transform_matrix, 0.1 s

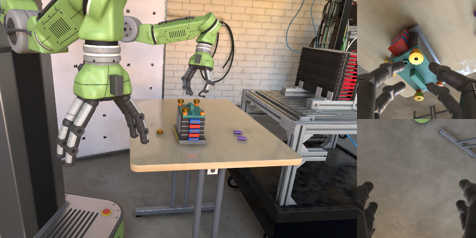R 410 -423 885, 0 0 -100, 61 79 0, 126, tips 18 -74 147, 18 74 147, -18 74 147, -18 -74 147. L 520 140 862, -8 -28 -96, 96 -28 0, 35, tips 18 25 147, 18 -26 147, -18 -25 146, -18 25 147. Base. Camera 606 -846 1099, -14 93 -33, 98 17 5
right matrix: -0.789 0.614 0.000 0.410 0.614 0.789 -0.001 -0.423 -0.001 0.000 -1.000 0.885; gripper: 0.126; thumb: 0.018 -0.074 0.147; index: 0.018 0.074 0.147; middle: -0.018 0.074 0.147; ring: -0.018 -0.074 0.147
left matrix: 0.269 0.960 -0.081 0.520 0.919 -0.281 -0.276 0.140 -0.288 0.000 -0.958 0.862; gripper: 0.035; thumb: 0.018 0.025 0.147; index: 0.018 -0.026 0.147; middle: -0.018 -0.025 0.146; ring: -0.018 0.025 0.147
base: 0.000 0.000 0.000

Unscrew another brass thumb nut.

right matrix: -0.789 0.614 0.000 0.411 0.614 0.789 0.000 -0.423 0.000 0.000 -1.000 0.885
left matrix: 0.332 0.938 -0.101 0.519 0.898 -0.347 -0.269 0.140 -0.287 -0.001 -0.958 0.849; thumb: 0.018 0.026 0.147; index: 0.018 -0.025 0.147
